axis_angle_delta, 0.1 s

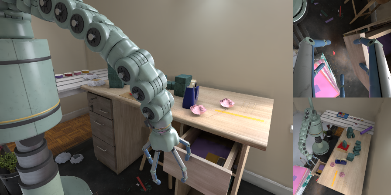R 276 -555 77, 30 0 -95, 29 -95 10, 128, tips 0 -70 191, 67 -22 192, 41 57 192, -41 57 191, -67 -22 191. Camera -151 -786 523, 74 58 -34, 62 -78 0

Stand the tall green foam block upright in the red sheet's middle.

position: 0.7 0.1 0.0; rotation: 0.30 -0.57 -0.76 0.2; gripper: 13.1; thumb: 0.0 0.0 0.0; index: 0.5 -0.1 0.0; middle: 0.3 0.3 0.0; ring: 0.0 0.1 0.0; little: 0.0 0.0 0.0
